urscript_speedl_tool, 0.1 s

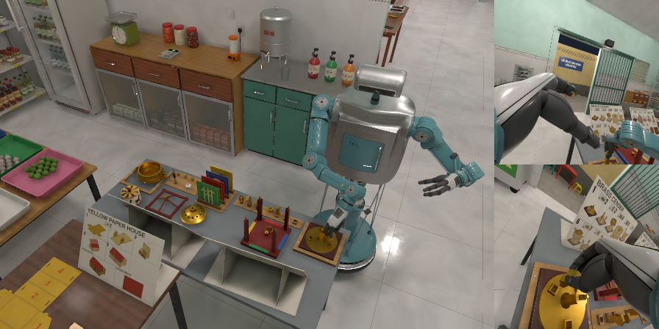R 377 1266 1018, -2 100 -1, -82 -2 -57, 11, tips 15 32 124, 20 58 125, 4 58 125. L 693 976 1017, -91 39 11, 28 41 87, 96, tips 15 12 123, 21 -106 124, 4 -106 125. Base. Camera 1404, 0 64 77, 100 1 0

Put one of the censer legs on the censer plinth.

speedl(in_tool([-0.003, -0.011, 0.043, 0.03, -0.03, 0.04]), a=5) # right
rq_move(255) # right
set_thumb([0.000, 0.000, 0.000]) # right
set_index([0.000, 0.000, 0.000]) # right
set_middle([0.000, 0.000, 0.000]) # right
speedl(in_tool([0.000, 0.000, 0.000, 0.00, 0.00, 0.00]), a=5) # left
rq_move(0) # left
set_thumb([0.000, 0.000, 0.000]) # left
set_index([0.000, 0.000, 0.000]) # left
set_middle([0.000, 0.000, 0.000]) # left
set_base([0.000, 0.000, 0.00])
